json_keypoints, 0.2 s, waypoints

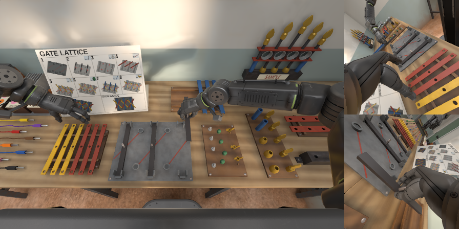R 486 -66 67, 18 -2 -98, 1 100 -1, 15, tips 13 25 105, 20 53 106, 5 53 105, -8 34 49, -18 34 44. L 414 362 148, 0 0 -100, 0 100 0, 81, tips 13 11 103, 20 -89 104, 5 -90 105, -8 -33 56, -18 -33 50. Base. Head 0 55. Camera 126 1 598, 57 0 -82, 0 -100 0
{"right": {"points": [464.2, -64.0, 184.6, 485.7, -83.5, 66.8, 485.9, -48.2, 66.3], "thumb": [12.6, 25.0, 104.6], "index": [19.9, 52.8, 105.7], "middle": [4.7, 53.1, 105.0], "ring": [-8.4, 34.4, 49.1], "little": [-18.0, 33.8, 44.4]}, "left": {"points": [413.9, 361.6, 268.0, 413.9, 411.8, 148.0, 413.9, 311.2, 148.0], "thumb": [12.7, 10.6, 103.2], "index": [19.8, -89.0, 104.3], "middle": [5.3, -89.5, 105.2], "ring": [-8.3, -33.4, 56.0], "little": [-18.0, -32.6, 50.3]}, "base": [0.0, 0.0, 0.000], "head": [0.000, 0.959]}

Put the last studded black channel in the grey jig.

{"right": {"points": [391.2, -46.2, 186.3, 411.7, -57.5, 68.1, 411.7, -36.7, 68.0], "thumb": [14.6, 39.7, 99.8], "index": [19.3, 44.8, 102.6], "middle": [4.5, 46.5, 102.3], "ring": [-8.3, 35.2, 47.7], "little": [-17.9, 34.5, 43.0]}, "left": {"points": [413.8, 361.6, 267.9, 413.9, 411.9, 148.0, 413.9, 311.3, 147.9], "thumb": [12.6, 10.3, 103.3], "index": [19.9, -89.0, 104.3], "ring": [-8.3, -33.2, 56.6], "little": [-17.8, -32.6, 50.2]}}
